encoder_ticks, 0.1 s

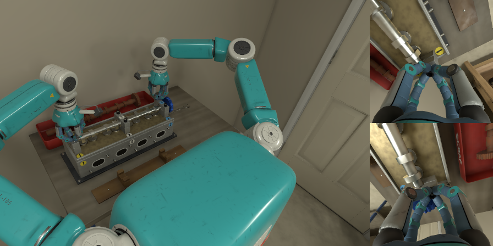R joints 119 57 -104 85 121 -82 110, 520 -223 168, 0 0 -100, 42 -91 0, 8, tips 0 -9 123, 11 0 122, 0 13 123, -11 0 123. L joints 99 50 -67 94 -77 99 -101, 473 153 170, 1 0 -100, -98 -21 -1, 8, tips 0 8 122, 10 0 122, 0 -14 123, -11 0 122. Torso joints 336. Base. Camera -132 300 732, 52 -57 -64, -66 -74 12
3400,2693,865,3014,3424,1120,3296,8,0,-9,123,11,0,122,0,13,123,-11,0,123,3175,2621,1285,3122,1175,3178,897,8,0,8,122,10,0,122,0,-14,123,-11,0,122,336,0,0,2048

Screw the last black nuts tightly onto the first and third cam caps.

3434,2684,809,3009,3457,1145,3600,0,0,1,118,-2,3,115,1,-4,114,3,3,115,3165,2615,1296,3118,1169,3189,573,0,0,5,120,-3,-5,115,0,4,113,1,-5,115,335,0,0,2048
